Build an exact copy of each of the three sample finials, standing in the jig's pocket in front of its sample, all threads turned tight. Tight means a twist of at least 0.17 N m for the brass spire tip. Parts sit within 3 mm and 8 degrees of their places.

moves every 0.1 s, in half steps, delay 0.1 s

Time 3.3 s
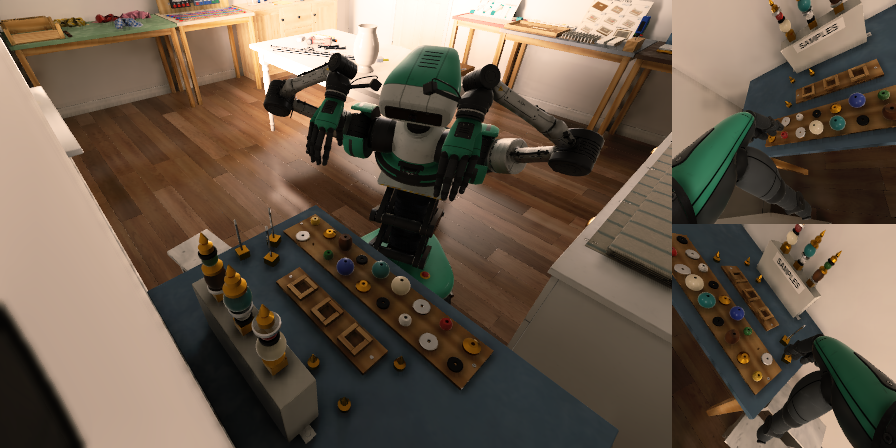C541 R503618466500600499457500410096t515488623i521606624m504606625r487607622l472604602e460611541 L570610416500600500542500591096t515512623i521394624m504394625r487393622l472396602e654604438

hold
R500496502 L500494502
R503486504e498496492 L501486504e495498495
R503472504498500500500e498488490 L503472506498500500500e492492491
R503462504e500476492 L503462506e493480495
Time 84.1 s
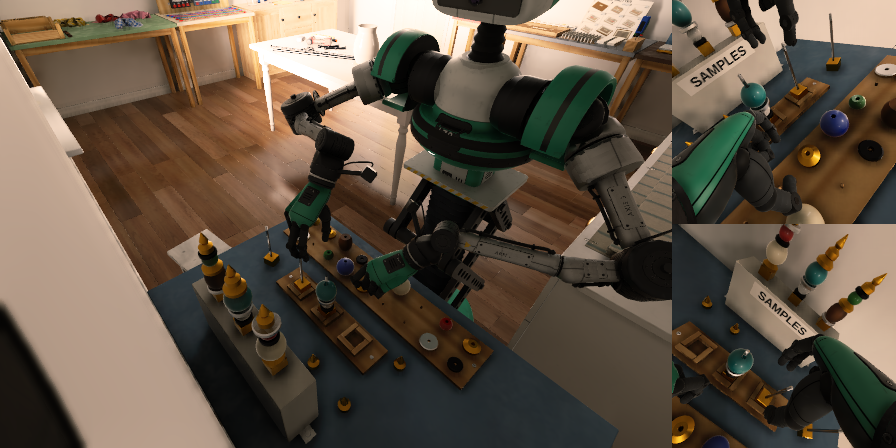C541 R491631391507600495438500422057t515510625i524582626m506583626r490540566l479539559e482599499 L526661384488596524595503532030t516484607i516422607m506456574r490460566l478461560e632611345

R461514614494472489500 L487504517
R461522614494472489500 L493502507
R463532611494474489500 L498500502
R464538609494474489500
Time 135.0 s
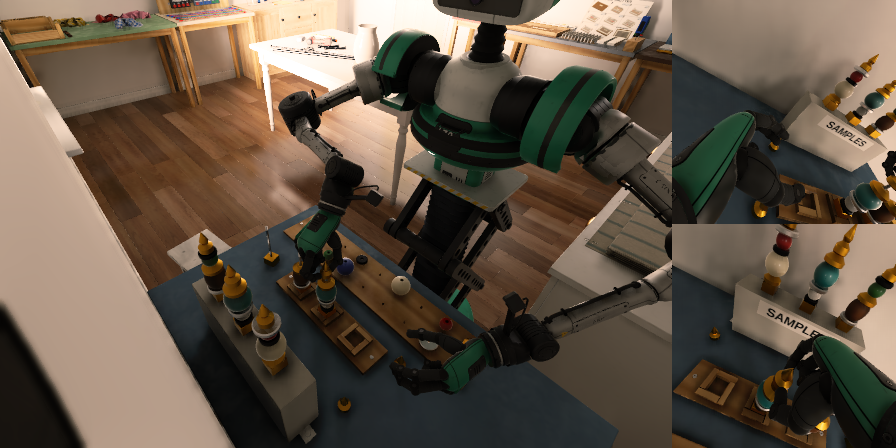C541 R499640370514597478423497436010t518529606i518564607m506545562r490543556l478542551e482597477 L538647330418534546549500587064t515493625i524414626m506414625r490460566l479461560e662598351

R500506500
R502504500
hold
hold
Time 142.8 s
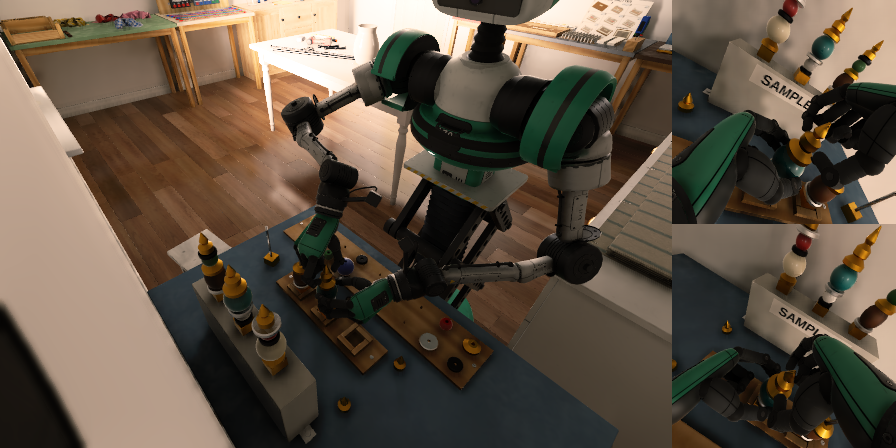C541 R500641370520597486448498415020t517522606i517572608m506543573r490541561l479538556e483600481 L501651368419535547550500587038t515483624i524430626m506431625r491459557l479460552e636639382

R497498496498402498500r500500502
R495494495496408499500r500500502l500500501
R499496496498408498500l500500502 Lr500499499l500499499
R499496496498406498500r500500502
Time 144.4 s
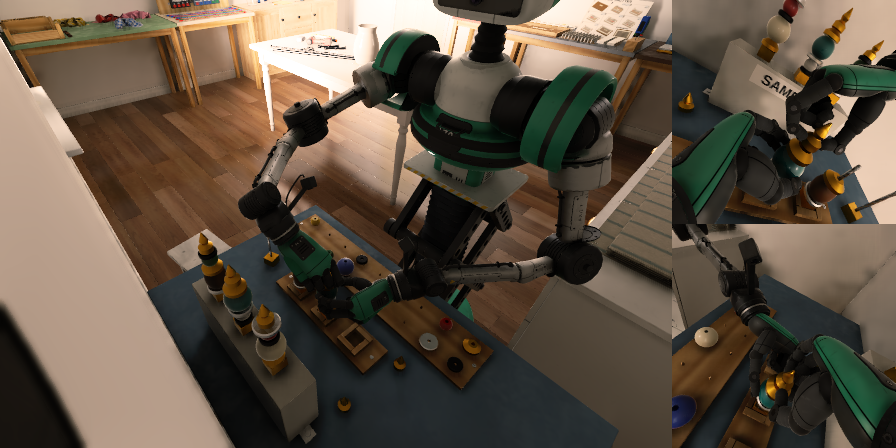C541 R500641369522597512558497418010t517528606i518564607m506543572r491540564l479539557e485595463 L502651368419534547550500587038t515483624i524430626m506431625r490458556l478458551e636639382

R499500506500600498500t502516493i503484492m500500497r500500497
R501500506500596498500m500500497l500500498
R505500505500592500500m500500497r500500497l500500498e491504559
R507500503500592500500i498483491m500500497l500500498e510540539
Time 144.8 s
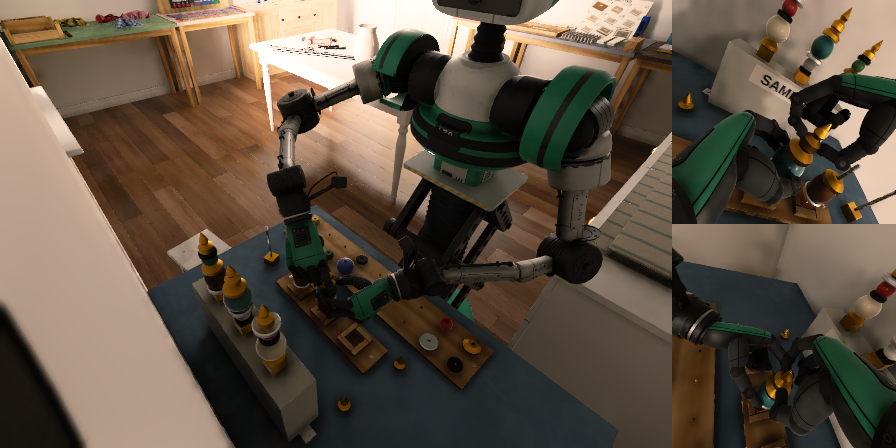C541 R499641370525597496495498400009t517529606i524563608m506544568r491540561l479540555e481595480 L501651368419534547550500587038t515483624i524430626m506431625r490458556l478458551e636639382

R504502501500598500500m500500497r500500497l500501498e525566515
R502502502500606500500
R500502502500610502500i503483491m500500497r499501498l500501498
R502502500500610502500
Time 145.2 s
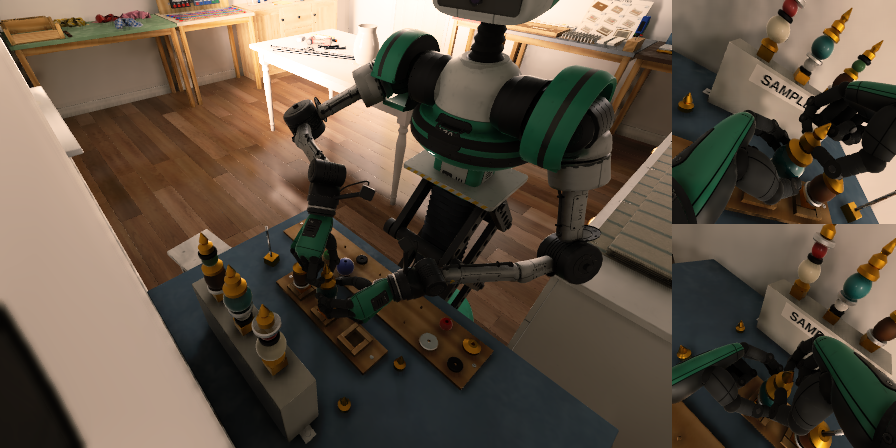C541 R500641370517596480431497428009t518529607i518564608m506544565r491540558l479541553e486606479 L502651368419534547550500587038t515483624i524430626m506431625r490458556l478458551e636639382

R502500500500598502500t501509496i502490496m500500499
R502500500500574502500t500501500i500499500m500500502r501499501l500500501
R502500500502546502500t500499500i500501500m500500502
R500498500t500498500i500502500
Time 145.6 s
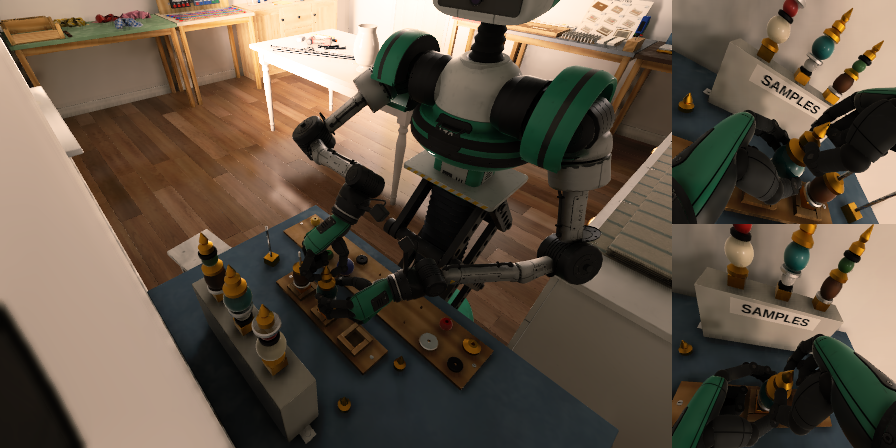C541 R499641369504596473404497472010t518528607i517564609m506544565r491540558l478541553e492612468 L502651368419534547550500587038t515483624i524430626m506430625r490458556l478458551e636639382

R500498500502500502500t500497500i500502499
R498498500500480502500t500497500i500503500
R498498500500454500500t499494500i499506500m500500503r500500502l500500502e475482539
R498498500500422500500t499496500i499505500m500500506r499500503
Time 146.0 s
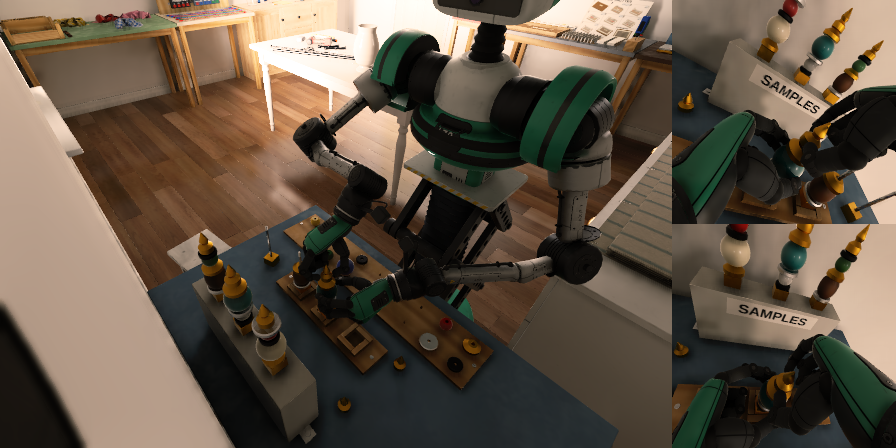C541 R499641369507597475408496461016t518524607i517568608m506543566r491539559l478541553e491611471 L502651368419534547550500587038t515483624i524430626m506430625r490458556l478458551e636639382

R498498500500400500500t499498499m500500506l501498503
R498500500500390498500m500500505r499501505l501498503
R498498498500392498500m500500503l500499502
R497496496498398498500m500500502l500500503e480460510
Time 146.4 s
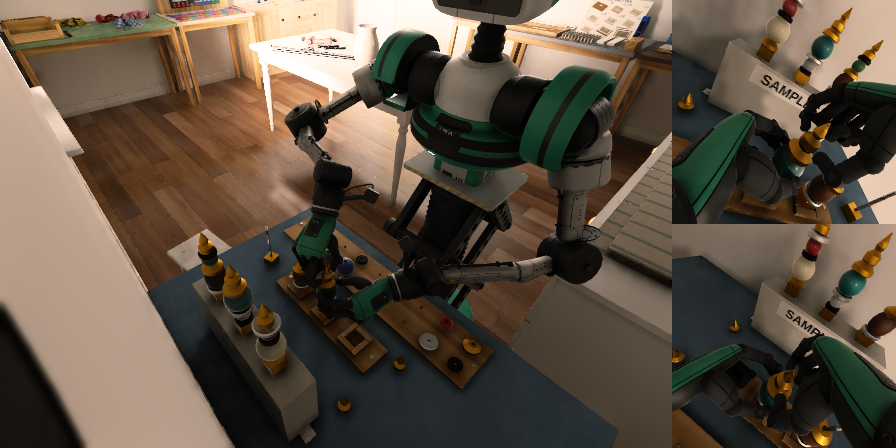C541 R500641370521597487456498410020t517522606i517571608m506543573r490540564l479539557e485604481 L501651368419535547550500587038t515483624i524430626m506430625r490458556l478458551e636639382

R499496496498402498500r500500502l500500502
R497496496498402498500m500500501
R499496496498400498500l500500501
R501498496497396496500
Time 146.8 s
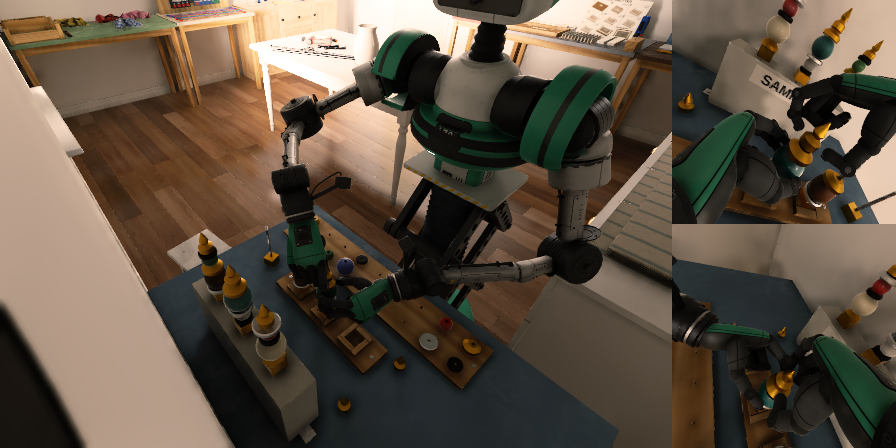C541 R499641370525597504522498403020t517522606i517571608m506543574r490540566l478539559e484600474 L501651368419535547550500587038t515483624i524430626m506430625r490458556l478458551e636639382

R503498495500394498500
R506498497498414498500
R504496497498442498500
R502498500500470500500
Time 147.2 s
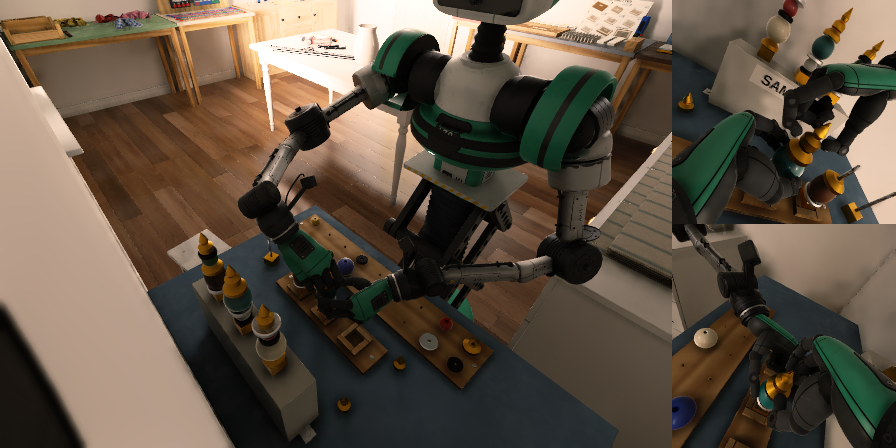C541 R500641369521597516573496432020t517522606i517571608m506543574r490540566l478539559e490597457 L501651368419534547550500587038t515483624i524430626m506430625r490458556l478458551e636639382

R500498502
hold
hold
hold
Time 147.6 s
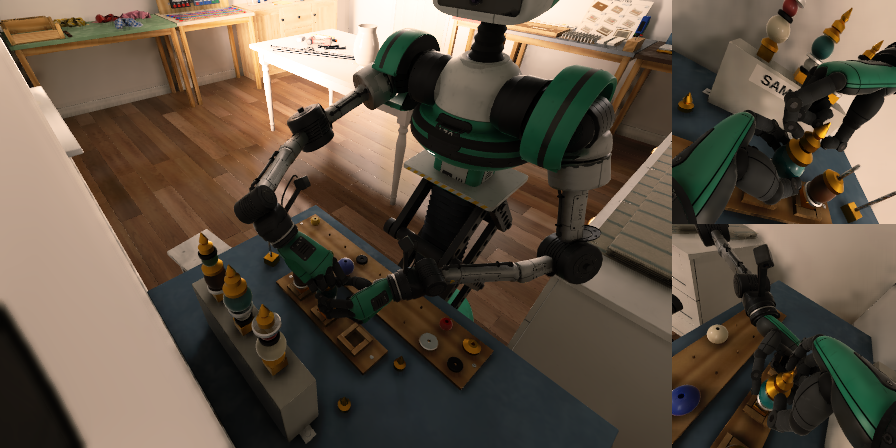C541 R500640370519597517576496435020t517522606i517571608m506543574r490540566l478539559e490596454 L501651368419534547550500587038t515483624i524430626m506430625r490458556l478458551e636639382

R500502500t501505500i501495500
R500504500
Ri501495500
Rt500502500i500495500
Ri500495500
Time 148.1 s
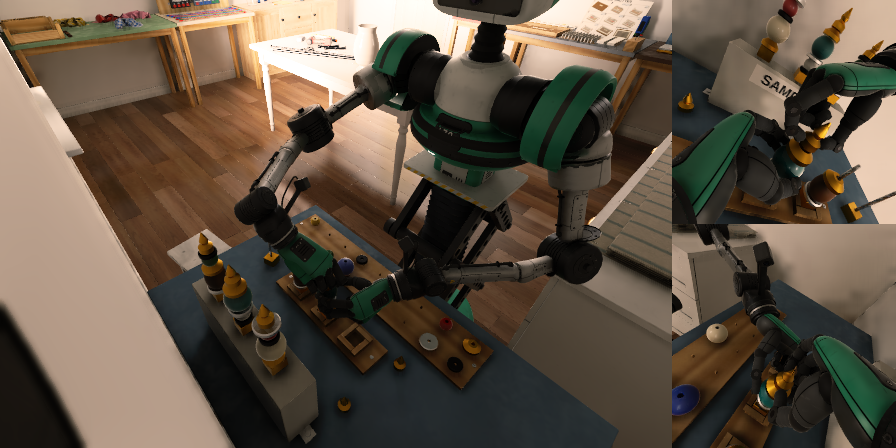C541 R500641369519597517576496435012t517527606i518566608m506543574r490540566l478539559e491597454 L501651368419534547550500587038t515483624i524430626m506430625r490458556l478458551e636639382

R500498500500504500500t500502500i500499499
R500498502500516500500t500500499i501498498e486500523 Lt504468492i498517495m500514496r500499500
R498500502500534500500t500505497i501493496m500500497r500501498l501500498
R499500504500564500500t501509496i502489495r500500497
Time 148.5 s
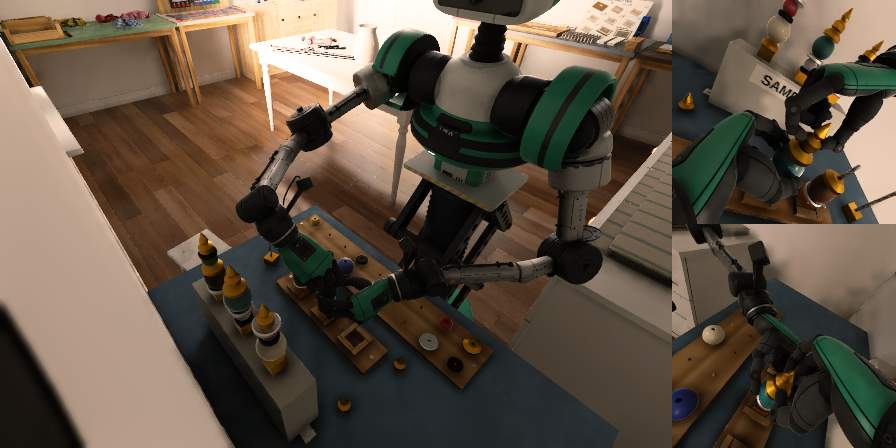C541 R500641369521597515569497427011t517527606i518564607m506543574r490540565l478539559e488597459 L502651368419534547550500587038t515483625i524430626m506431626r490457556l478458551e636639382

R499500504500592500500t501511496i502489495m500500497l501500497
R499500506500604500500t501511496i502488495m500500497r500500497
R501500506500602500500t501511496i502487495m500500497r500500497l501500498
R503500506500600500500m500500497r500500497l500500498e502530563
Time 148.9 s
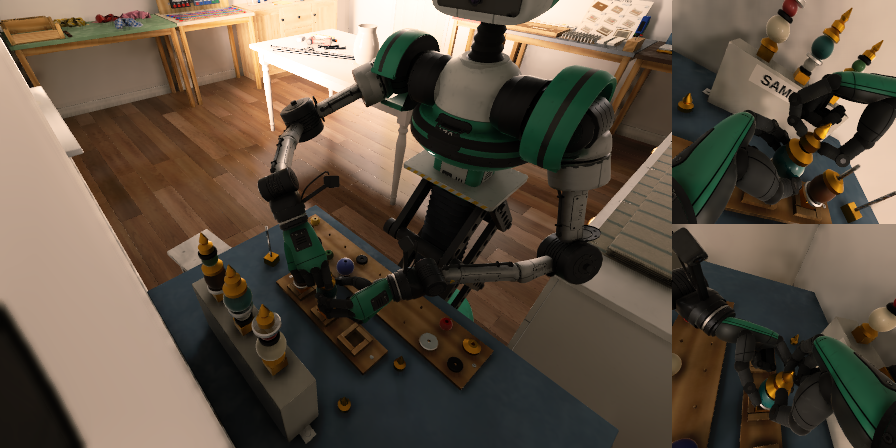C541 R499641370525597500510497400010t517529606i518564608m506543569r490540562l479539556e483599477 L501651368419535547550500587038t515483625i524430626m506431626r490457556l478458551e636639382

R505502503500602500500t501511495m500500497r500500497l500500498e526566538
R503502504500606500500
R500502502500610500500m500500497r500501497l500501498
R502502502500612502500
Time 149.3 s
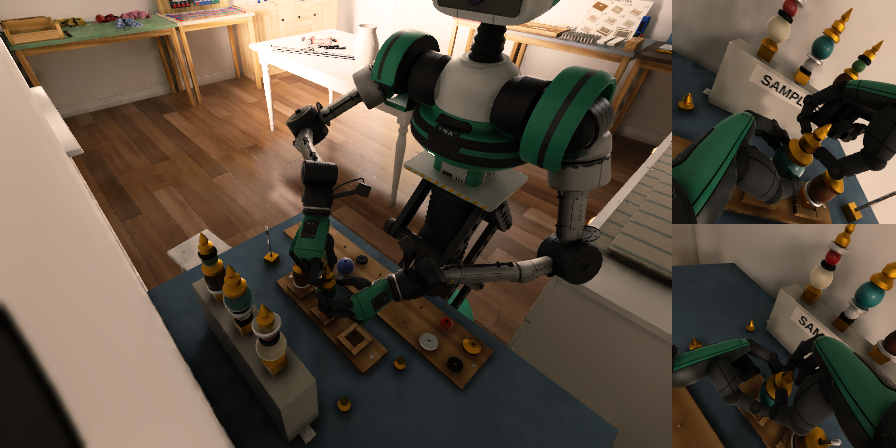C541 R500641370520596483442497419010t517529607i518564608m506543566r490540559l479540554e488610481 L502651368419535547550500587038t515483625i524430626m506431626r490457556l478458551e636639382

R502502500500610502500t501510495i502488495m500500498
R502500500500592502500t501505498i501495498m500501500r500500501
R502500500502566502500t500499500i500500499m500500502r500499501l500499501
R500500500502536502500i500501500m500500502
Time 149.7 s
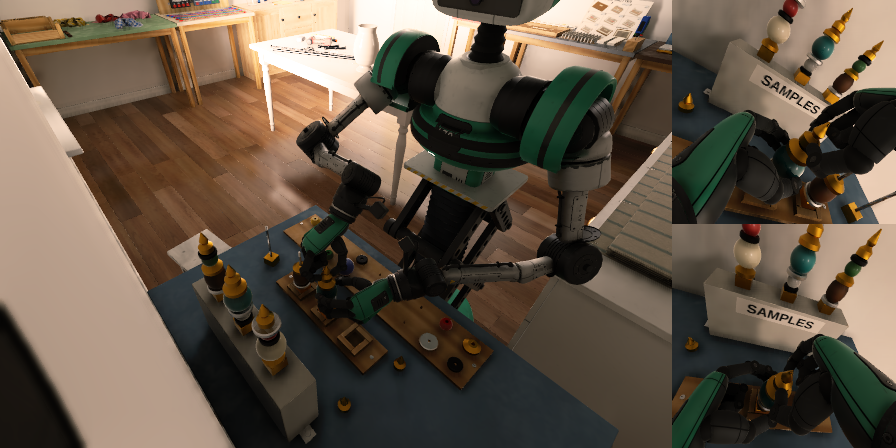C541 R499641369505596473405497469010t517529607i518564608m506544565r490540558l479540553e495617470 L502651368419534547550500587038t515483625i524430626m506431626r490457556l478458551e636639382

R500498500t500498500i500502500
R500498502502492502500t500497500i500502500
R500498502502474500500t500495501i500504500
R498500500502444500500t499494500i499506499m500500503r500500502l500500502
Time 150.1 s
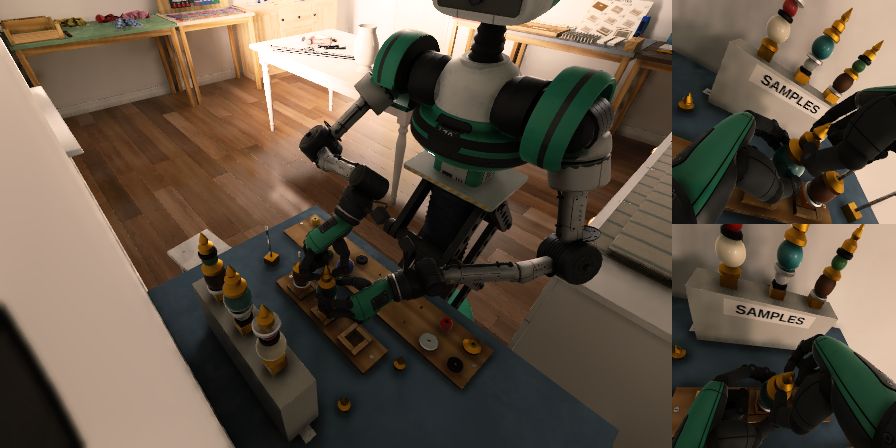C541 R500641369505597474406496467015t517525607i517567608m506544566r490540559l478540553e495616469 L502651368419534547550500587038t515483625i524430626m506431626r490457556l478458551e636639382

R498500500500416500500t499497499m500500506r500501505
R496500501500396500500t500499499m500500506e458464567
R498498500500390498500m500500504l500500502
R498496498498390498500m500500502r500500502
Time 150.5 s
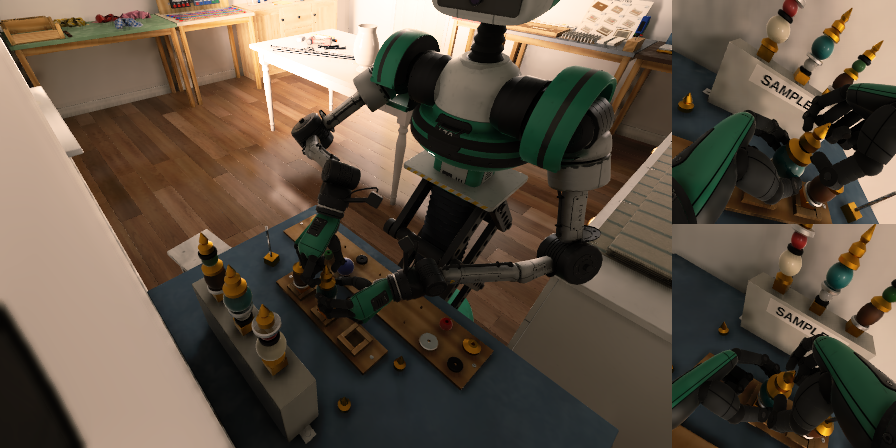C541 R500641370519597485445498417021t517522606i517572607m506543573r490541563l478540556e488610480 L501651368419535547550500587038t515483625i524430626m506431626r490457556l478458551e636639382

R497496496498394498500r500500502
R497498496498396498500m500500501l501500502
R499498496498394498500r500500502
R501498496498392498500
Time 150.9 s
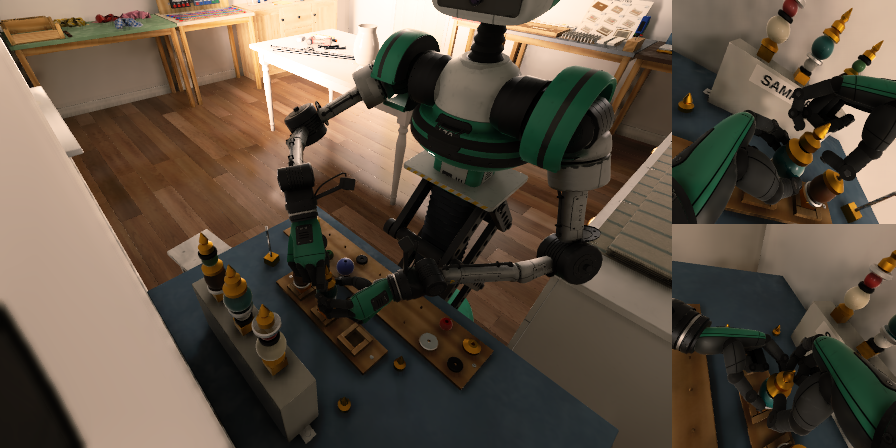C541 R500641370525597502514498401021t517522606i517572607m506543574r490541565l479539558e486605476 L501651368419535547550500587038t515483625i524430626m506431626r490457556l478458551e636639382

R503498493498390498500l500500502
R503498495498404498500t501505500i501495500
R504498497500430498500
R502500502500460500500
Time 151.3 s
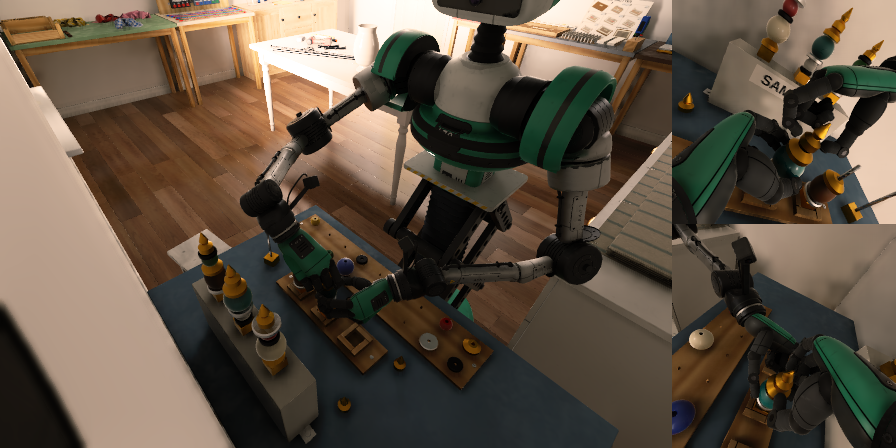C541 R500641369521597516571496430016t517525606i517568607m506543574r490540566l479539560e491600457 L501651368419534547550500587038t515483625i524430626m506431626r490457556l478458551e636639382

R500500502t500502500i500495500
hold
Rt500502500i500495500
R500500500500510500500t500503500i500501500
